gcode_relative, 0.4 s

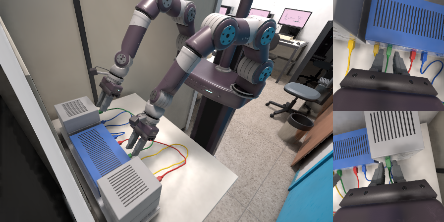R 581 -174 939, 54 0 -84, 0 -100 0, 24. L 575 62 883, 54 1 -84, 1 -100 0, 29. Base. Camera 773 397 1377, -57 -54 -61, -74 66 11

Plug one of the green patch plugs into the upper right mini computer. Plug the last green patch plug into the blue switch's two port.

T1 G91 G1 X-38.4 Y14.0 Z35.3 A-0.3 B-1.4 C-5.3 S40.4
T2 G91 G1 X-36.6 Y35.7 Z68.5 A-0.1 B-1.4 C5.7 S40.3
